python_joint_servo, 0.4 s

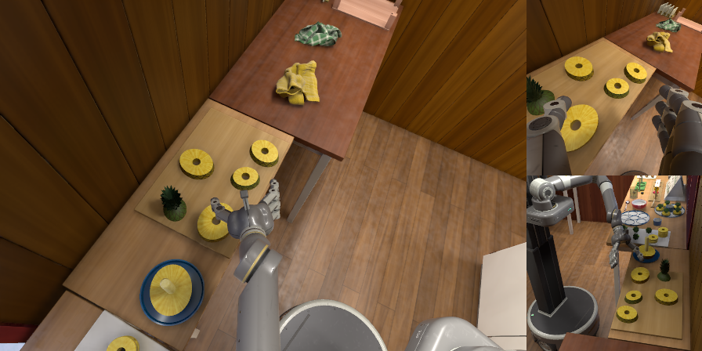R joints -70 87 -70 120 109 22 56, 651 -71 170, 57 -56 -60, -63 -77 12, 148, tips 0 -87 176, 30 84 178, 0 84 178, -30 84 178. Torso joints 935. Camera 458 226 952, 23 -43 -87, -76 -64 12
arm.servo_j([-1.214, 1.522, -1.221, 2.095, 1.909, 0.385, 0.973])
arm.gripper.move(0.148)
arm.move_thumb(0.000, -0.087, 0.176)
arm.move_index(0.030, 0.084, 0.178)
arm.move_middle(0.000, 0.084, 0.178)
arm.move_ring(-0.030, 0.084, 0.178)
torso.move(0.935)

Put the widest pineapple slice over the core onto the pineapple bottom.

arm.servo_j([-1.276, 1.774, -1.261, 2.074, 2.228, 0.670, 0.565])
arm.move_thumb(0.000, -0.086, 0.175)
arm.move_index(0.030, 0.085, 0.178)
arm.move_middle(0.000, 0.085, 0.178)
arm.move_ring(-0.030, 0.085, 0.178)
torso.move(0.937)
